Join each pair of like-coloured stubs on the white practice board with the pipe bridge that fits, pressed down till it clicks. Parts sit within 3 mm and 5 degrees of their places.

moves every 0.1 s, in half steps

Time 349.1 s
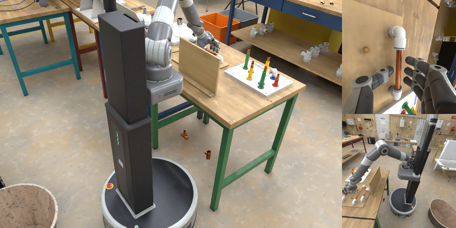C538 R568718705547581535565442548027t500474675i530524678m500524678r470524678e501591622

Rt500504500i500495500m500495500
Ri500495500r500496500
Rt500504500i500495500m500495500r500495500
Rt500504500i500495500m500495500
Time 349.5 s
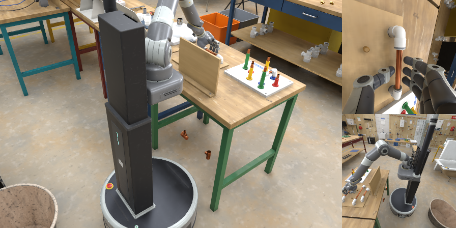C538 R568718705547581535565442548018t500478675i530519678m500519678r470519678e501591622

Rt500504500i500495500m500495500r500495500
Rt500504500i500495500m500495500r500495500
Rt500499500i500498500m500499500r500495500
Rt500502499i500498499m500498499r500499499
Rt500509497i500495498m500495498r500497498
Rt500516494i500492497m500492497r500494497
Rt500517493i500492497m500492497r500492497
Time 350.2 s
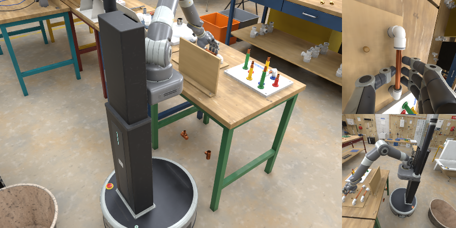C538 R568718705547581535565442548010t500481675i530515678m500515678r470515678e501591622

R500498500i500491496m500491496
R500490500r500491497
R500478500m500491497
R501468498i500491497
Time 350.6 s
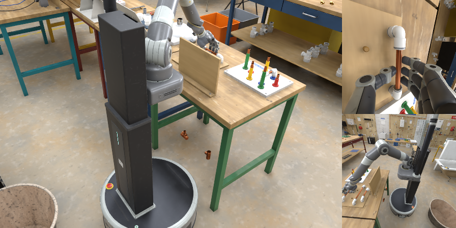C538 R568716705547581535565442548009t500482675i530514678m500514678r470515678e501589621

R501460498
R503446495
R504436491
R506440484
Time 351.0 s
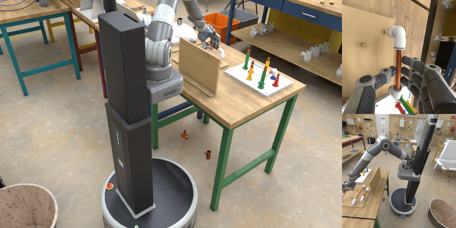C538 R568705704547581535565441548009t500482675i530514678m500514678r470515678e503582615

R506456484
R506476490
hold
hold
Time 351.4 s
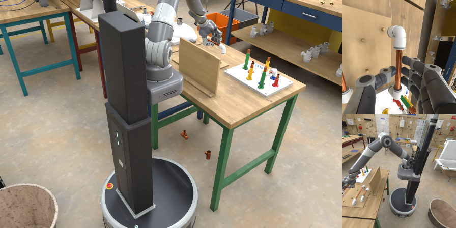C538 R569699702547581535565442548009t500482675i530514678m500514678r470515678e504577611

hold
R515484486
R532470471
R547456457
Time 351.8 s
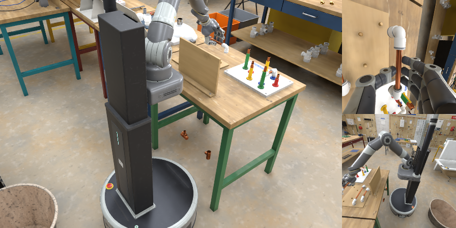C538 R574694697547581535565442548009t500482675i530514678m500514678r470515678e506575608

R557452448
R564450442
R569452437500500500500
R572458434
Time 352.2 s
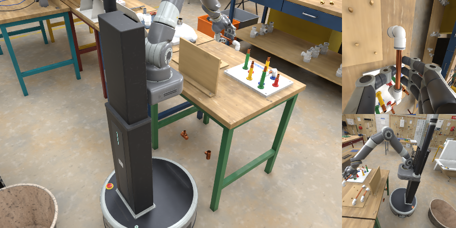C538 R588684684547581535565441548009t500482675i530514678m500514678r470515678e513567596

R573464432500500500500e544476439
R575470429e544482439
R577478429e541488444
R577486429502500500500e544494447
